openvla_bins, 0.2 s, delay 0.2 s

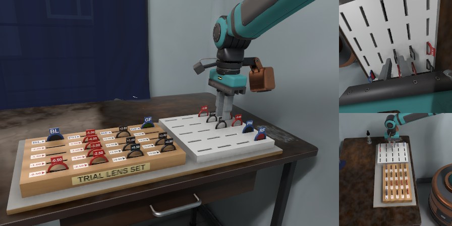R 153 3 757, -4 94 35, -41 -34 85, 22. Camera 338, 4 -94 -35

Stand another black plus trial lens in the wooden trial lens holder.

128 128 128 128 128 128 0
